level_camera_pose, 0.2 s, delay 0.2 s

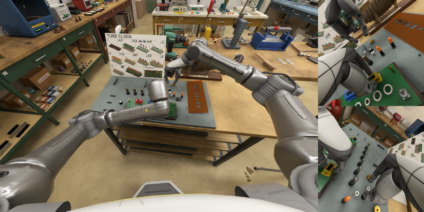R 74 429 555, 0 100 0, -97 0 25, 13, tips 15 30 135, 16 71 135, 7 47 81, -11 43 72. L 27 494 438, 1 100 4, -12 4 -99, 3, tips 17 -40 133, 17 -69 135, 7 -48 68, -11 -47 60. Base. Head -4 50. Camera 555, 0 77 64, 100 0 0
R519607389500600500403500525013t500500500i500500500m500500500r500500500 L507624360501600504488504401003t500500500i500500500m500500500r500500500 B500500500 E500500

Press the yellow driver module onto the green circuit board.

R518613389t500499500i500501500 L507624360501600504488504401002t500501499i500499500
